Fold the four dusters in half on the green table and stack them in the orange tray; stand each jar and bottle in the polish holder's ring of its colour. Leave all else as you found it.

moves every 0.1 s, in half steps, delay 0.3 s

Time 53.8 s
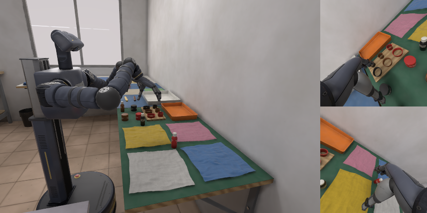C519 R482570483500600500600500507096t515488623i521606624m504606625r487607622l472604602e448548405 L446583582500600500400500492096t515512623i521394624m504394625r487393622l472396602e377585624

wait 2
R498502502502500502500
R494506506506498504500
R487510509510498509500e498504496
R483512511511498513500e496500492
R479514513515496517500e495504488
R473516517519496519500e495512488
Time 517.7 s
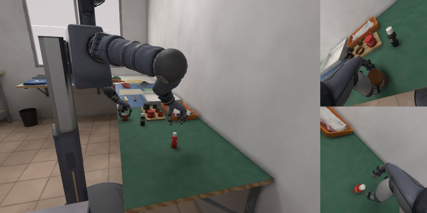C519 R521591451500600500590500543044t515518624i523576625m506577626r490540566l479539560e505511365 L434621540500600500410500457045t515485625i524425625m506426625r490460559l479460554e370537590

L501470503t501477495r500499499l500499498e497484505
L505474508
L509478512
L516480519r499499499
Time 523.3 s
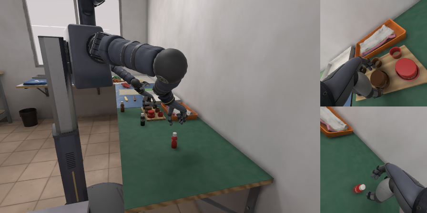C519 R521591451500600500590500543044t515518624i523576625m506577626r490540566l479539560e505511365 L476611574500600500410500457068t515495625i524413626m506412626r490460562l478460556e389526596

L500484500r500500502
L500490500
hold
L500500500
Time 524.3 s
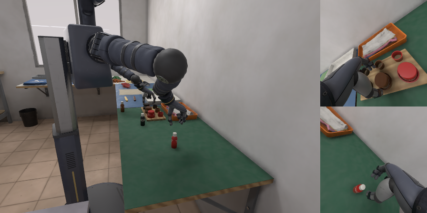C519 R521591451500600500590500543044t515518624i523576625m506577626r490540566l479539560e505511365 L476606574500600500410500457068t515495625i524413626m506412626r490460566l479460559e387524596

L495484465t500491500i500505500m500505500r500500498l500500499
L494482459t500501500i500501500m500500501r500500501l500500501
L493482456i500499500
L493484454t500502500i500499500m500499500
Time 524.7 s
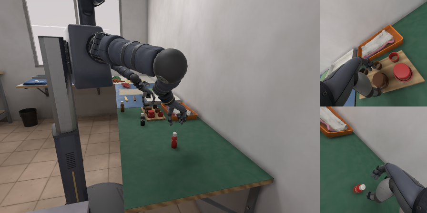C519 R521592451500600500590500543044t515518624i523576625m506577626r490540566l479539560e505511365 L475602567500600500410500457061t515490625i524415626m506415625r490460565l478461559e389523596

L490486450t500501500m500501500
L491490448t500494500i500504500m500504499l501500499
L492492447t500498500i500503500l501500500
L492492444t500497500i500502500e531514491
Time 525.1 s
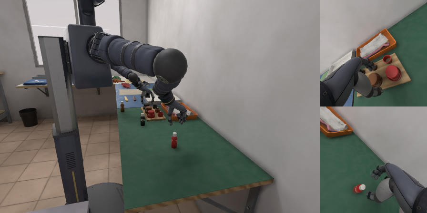C519 R521591451500600500590500543044t515518624i523576625m506577626r490540566l479539560e505511365 L473599556501600500410500457060t515490625i524415626m506416626r490460566l478461560e391525596

L491492441t500491499i500505500m500505500r500500498l500500498e537514489
L493494442t500499500i500501500m500501500r500500501l500501500
L492496444t500493499i500505499m500504499r500500499l500500499
L493496445t500501500i500503500m500501500r500500501l500500501
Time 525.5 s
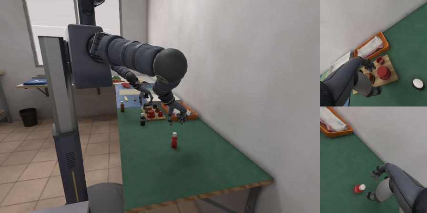C519 R521592451500600500590500543044t515518624i523576625m506577626r490540566l479539560e505511365 L471597543501600500410500457048t515484624i524420626m506421625r490460565l479461559e397528594

L492496447t500494500m500503500r500500499
L493498449t500501500m500501501r500500501
L496500456
L496504460e533518480
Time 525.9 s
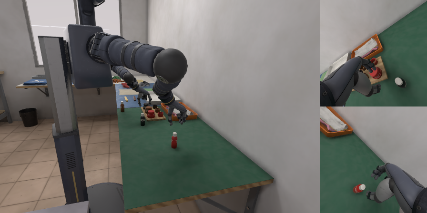C519 R521591451500600500590500543044t515518624i523576625m506577626r490540566l479539560e505511365 L470596532500600500410500457044t515482624i524423625m506423625r490460566l479461559e405534590

L497506466
L499512471
L498518476
L499512486
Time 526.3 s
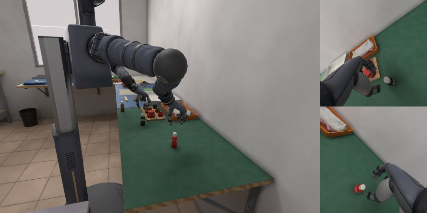C519 R521592451500600500590500543044t515518624i523576625m506577626r490540566l479539560e505511365 L469597522501600500410500457044t515483624i524423626m506424625r490460566l478461559e412539586

hold
hold
hold
L499508502
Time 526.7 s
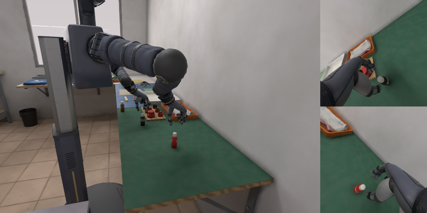C519 R521591451500600500590500543044t515518624i523576625m506577626r490540566l479539560e505511365 L469599520500600500410500457044t515483624i524423626m506424625r490460566l478461559e414542583

L499518502
L499526502
L499528502
L499528502e498506496
L499528502e500504496
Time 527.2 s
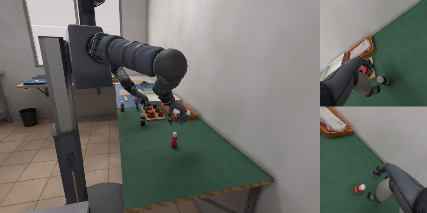C519 R521591451500600500590500543044t515518624i523576625m506577626r490540566l479539560e505511365 L469602520500600500410500457044t515483624i524423626m506424625r490460566l478461559e413543583

L500526500
L500520500
L500512500
hold
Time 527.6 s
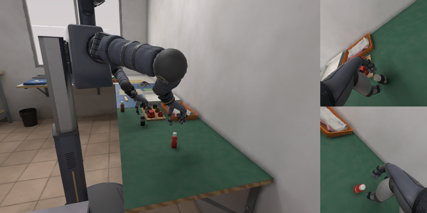C519 R521591451500600500590500543044t515518624i523576625m506577626r490540566l479539560e505511365 L469609520500600500410500457044t515483624i524423626m506424625r490460566l478461559e412545582

hold
hold
Lt500495500i500506500m500505500
hold
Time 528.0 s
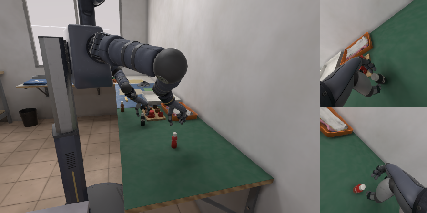C519 R521591451500600500590500543044t515518624i523576625m506577626r490540566l479539560e505511365 L469610520500600500410500457044t515483624i524423626m506424625r490460566l478461559e412545582

Lm500505500
Lt500496500i500506500m500505500
Li500506500m500505500
Lt500497500i500506500m500505500
Lt500496500i500506500m500505500
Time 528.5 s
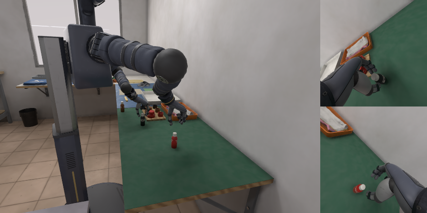C519 R521591451500600500590500543044t515518624i523576625m506577626r490540566l479539560e505511365 L469610520500600500410500457032t515477624i524431626m506431625r490460566l478461559e412545582

Li500506500m500505500
Lt500496500i500506500m500505500
Lt500496500i500506500m500505500
Lt500496500i500506500m500505500
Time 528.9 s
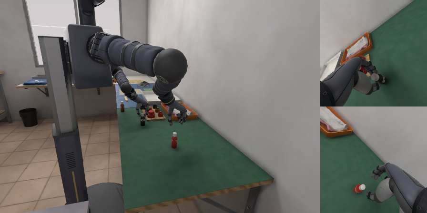C519 R521591451500600500590500543044t515518624i523576625m506577626r490540566l479539560e505511365 L469610520500600500410500457022t515474624i524438626m506436625r490460566l478461559e412545582

Lt500501500i500501499m500505500
Lm500505500
Lm500506500
Lt500494499i499503499m500501499
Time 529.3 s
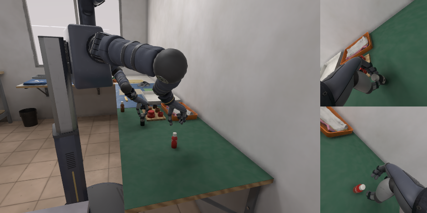C519 R521591451500600500590500543044t515518624i523576625m506577626r490540566l479539560e505511365 L469610520500600500410500457017t515473625i524441626m506443626r490460566l478461559e412545582

Lt501489498i499505499m500503498r500500498l500500499
Li499505499r500500497l501500498
Lt501490498i499506499m500505498l501500497
Lt501490497i499507498m499505497r500500497
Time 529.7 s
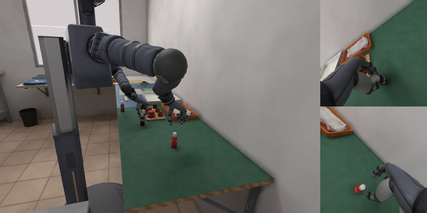C519 R521591451500600500590500543044t515518624i523576625m506577626r490540566l479539560e505511365 L469610520500600500410500457015t515473624i524442625m506444626r490460566l478461559e412545582

Lt501488497m499506497r500500497l500500498
Lt501487497i498508497l500500498
Lt501486496r500500497l500499498
hold
L499496502t501485496i498509497r500499497l501499498
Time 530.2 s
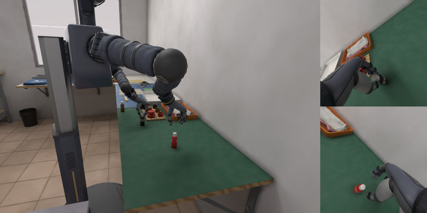C519 R521591451500600500590500543044t515518624i523576625m506577626r490540566l479539560e505511365 L469610520501600500410500457013t515472624i524442626m506445624r490460561l479461555e412545582

L499492502
L500488500t502485496i498510496r500499498l500499498
L500486500m500505498r500499498
L500484500t502484496i498511496l500499498
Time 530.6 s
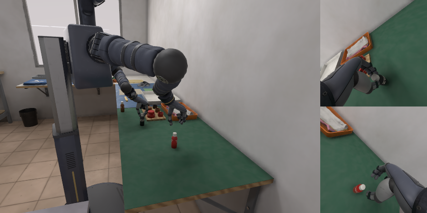C519 R521592451500600500590500543044t515518624i523576625m506577626r490540566l479539560e505511365 L469609521500600500410500457013t515471624i523442626m506445625r490459559l479460553e412545582

L500482500r499499499l500499499
L500480500t502484495r499499499
L500478500
L501476503t502483495i498512496r500498499
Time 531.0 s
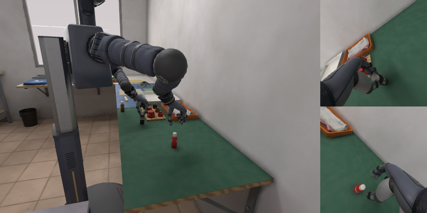C519 R521591451500600500590500543044t515518624i523576625m506577626r490540566l479539560e505511365 L469606520500600500410500457013t515471624i523442626m506445625r490459557l478458551e412544582

L500470507t502481494i498513495m500506497
L501462514i498514495m500507497e501474514
L502458524e495466520
L503460534t503481494e486462524
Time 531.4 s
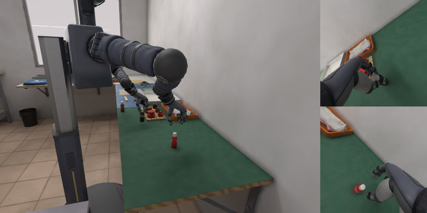C519 R521591451500600500590500543044t515518624i523576625m506577626r490540566l479539560e505511365 L469600521501600500410500457013t515471624i524442626m506445625r490457556l478458551e412542584

L502464539e477466523
L505474543e473468521
L506486545
L510494553
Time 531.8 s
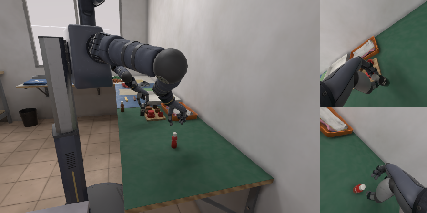C519 R521592451500600500590500543044t515518624i523576625m506577626r490540566l479539560e505511365 L470592528501600500410500457012t514471624i525443626m506445625r490457556l478458551e409534589

L512498561
L515500569
L516500575
L519498581t505480494i496514494m500506497
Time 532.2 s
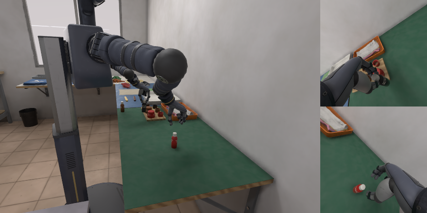C519 R521591450500600500590500543044t515518624i523576625m506577626r490540566l479539560e505511365 L472590540500600500410500457012t514471624i525443626m506445625r490457556l478458551e401528593

L521498585
L520498587e471468510
L522500588
L523500586
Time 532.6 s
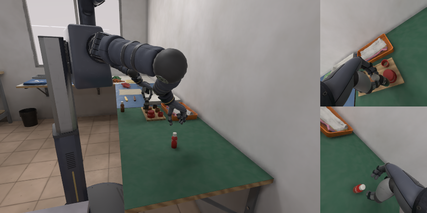C519 R521591451500600500590500543044t515518624i523576625m506577626r490540566l479539560e505511365 L476590557500600499410500457012t515471624i524442626m506445625r490457556l478458551e392522597

L521498582m499505498
L519498577
L521498571
L518500564
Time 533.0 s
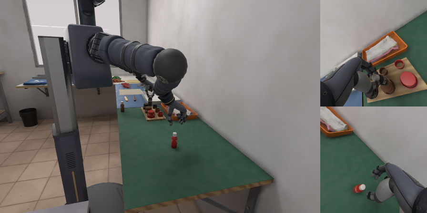C519 R521591451500600500590500543044t515518624i523576625m506577626r490540566l479539560e505511365 L481590579500600499410500457012t515471624i523442626m506445625r490457556l478458551e388517598

L516500556t503482495m500503499
L513500548t502484495i498513494m501502499
L513502540t502486496i498512495m501501499
L511508537e512496500
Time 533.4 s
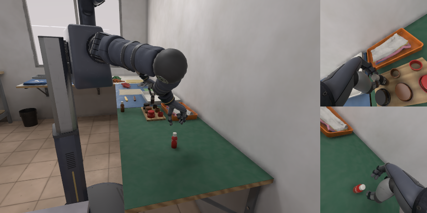C519 R521591451500600500590500543044t515518624i523576625m506577626r490540566l479539560e505511365 L485590591500600499410500457012t515471624i523442626m506446625r490457556l478458551e388516598

L511514532e514498499
L508518526e513506498
L505520519e510504499
L503516511e505506499
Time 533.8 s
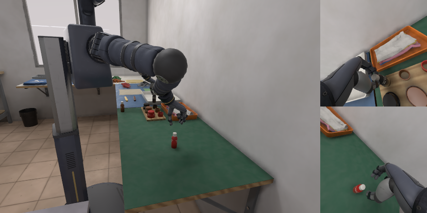C519 R521591451500600500590500543044t515518624i523576625m506577626r490540566l479539560e505511365 L487592599500600499410500457013t515471624i524442625m507444625r490457556l478458551e390515598

L501512505e505506499
L500512500
L500512500
L500510500
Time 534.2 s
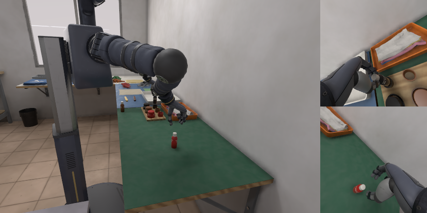C519 R521591451500600500590500543044t515518624i523576625m506577626r490540566l479539560e505511365 L488595602500600499410500457013t515471624i524442625m507444625r490457556l478458551e392516598

L500506500
L498504499
hold
hold
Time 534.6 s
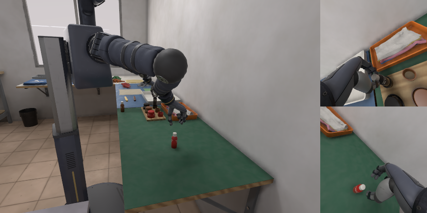C519 R521591451500600500590500543044t515518624i523576625m506577626r490540566l479539560e505511365 L488598602500600500410500457013t515471624i524442625m507444625r490457556l478458551e392518598

hold
L501500498504500498500
L499500497507500497500
L498502496508500498500t504486496m499503499
L499504497508500498500
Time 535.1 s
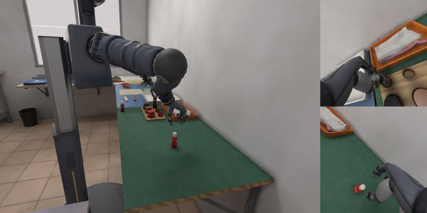C519 R521591451500600500590500543044t515518624i523576625m506577626r490540566l479539560e505511365 L488598602501600501410501457013t515471624i524442625m507444625r490457556l478458551e392518597

L501506498
L500508500
L500510500
L500512500
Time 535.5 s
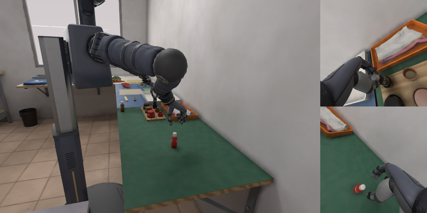C519 R521591451500600500590500543044t515518624i523576625m506577626r490540566l479539560e505511365 L488599602503600506410505457013t515471624i524442625m506445625r490457556l478458551e391519597

L500514500
L500516500
L500516500
L501516498
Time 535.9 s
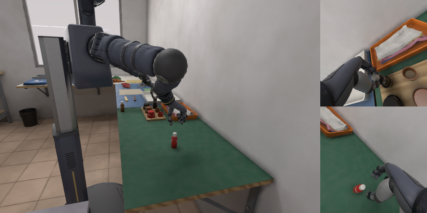C519 R521591451500600500590500543044t515518624i523576625m506577626r490540566l479539560e505511365 L488602602502600506410505457013t515471624i524442625m506445625r490457556l478458551e392521597

L501516498
L500514500
hold
Lt503485496
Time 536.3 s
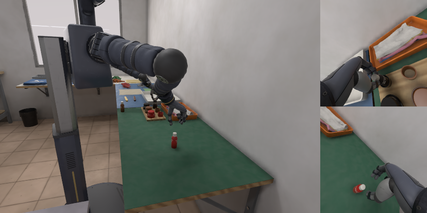C519 R521591451500600500590500543044t515518624i523576625m506577626r490540566l479539560e505511365 L488605602503600506410505458013t515471624i524442625m506445625r490457556l478458551e393523596

Lt503483495i497513495
L498504499t503481494i497514494m500504499
Lt502485496i498511496m500503499
L498502499t501495499i500504499m500501500
